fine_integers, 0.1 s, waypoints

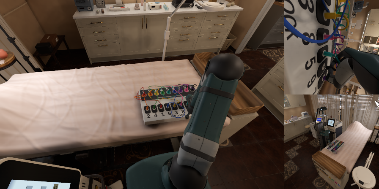R 482 -342 75, 12 -76 -64, 99 15 1, 0, tips 17 35 107, 19 56 110, 7 44 65. Base. Head -12 49. Camera 16 156 798, 64 -14 -75, -21 -98 0
48191,-34203,7545,15511,18035,-7173,30,1725,3481,10669,1882,5603,10966,676,4419,6463,0,0,0,-2141,8543

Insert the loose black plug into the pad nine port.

48103,-33957,6804,15558,18034,-7209,39,2048,5850,9069,2375,3188,9056,675,4537,6260,22,1,-2,-2133,8430
